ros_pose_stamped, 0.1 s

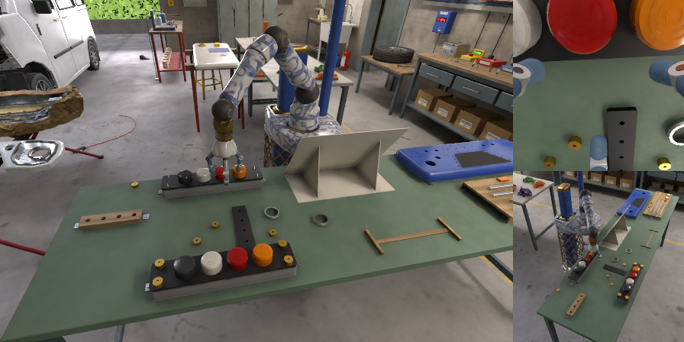R 366 -414 105, -1 -2 -100, 55 84 -2, 96, tips 0 -58 146, 48 28 146, -48 27 146. Base. Camera 1220 -479 700, -81 17 -57, 20 98 1
pose: {position: {x: 0.3661, y: -0.4139, z: 0.1047}, orientation: {x: -0.285, y: -0.959, z: 0.009, w: 0.001}}
gripper: {position: 0.0962}
thumb: {thumb_x: 0.0000, thumb_y: -0.0579, thumb_z: 0.1463}
index: {index_x: 0.0481, index_y: 0.0278, index_z: 0.1464}
middle: {middle_x: -0.0475, middle_y: 0.0275, middle_z: 0.1463}
base: {forward: 0.0000, left: 0.0000, turn_left: 0.000}

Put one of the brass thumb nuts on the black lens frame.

pose: {position: {x: 0.4127, y: -0.3900, z: 0.1045}, orientation: {x: -0.297, y: -0.955, z: 0.009, w: 0.001}}
gripper: {position: 0.0782}
thumb: {thumb_x: 0.0000, thumb_y: -0.0529, thumb_z: 0.1463}
index: {index_x: 0.0371, index_y: 0.0218, index_z: 0.1464}
middle: {middle_x: -0.0365, middle_y: 0.0215, middle_z: 0.1463}
base: {forward: 0.0000, left: 0.0001, turn_left: 0.000}
